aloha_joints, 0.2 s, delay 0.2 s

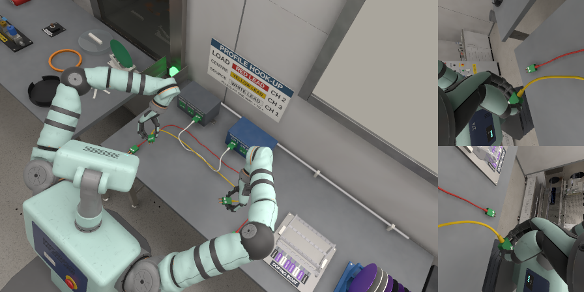R joints 143 66 -126 88 -88 138 -78, 486 -241 920, -29 47 -83, -68 -71 -16, 21, tips 13 23 104, 18 56 105, 4 56 106. L joints 139 56 -115 86 -78 130 -62, 492 145 921, -26 -49 -83, 67 -72 21, 21, tips 13 -24 104, 17 -57 105, 3 -57 105. Torso joints 92. Base. Camera 93 -355 1900, 47 24 -85, 62 -77 12
[2.427, 0.984, -2.002, 1.509, -1.369, 2.270, -1.090, 0.26, 0.013, -0.024, 0.104, 0.017, -0.057, 0.105, 0.003, -0.057, 0.105, 2.499, 1.148, -2.199, 1.540, -1.529, 2.401, -1.359, 0.26, 0.013, 0.023, 0.104, 0.018, 0.056, 0.105, 0.004, 0.056, 0.106, 0.092, 0.000, 0.000, 0.000]

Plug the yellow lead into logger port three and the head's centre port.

[2.362, 1.097, -1.941, 1.487, -1.167, 2.141, -0.903, 0.07, 0.013, -0.033, 0.102, 0.017, -0.052, 0.104, 0.004, -0.052, 0.103, 2.421, 1.247, -2.107, 1.480, -1.337, 2.329, -1.187, 0.07, 0.015, 0.033, 0.101, 0.018, 0.051, 0.104, 0.003, 0.050, 0.103, 0.092, 0.000, 0.000, 0.000]
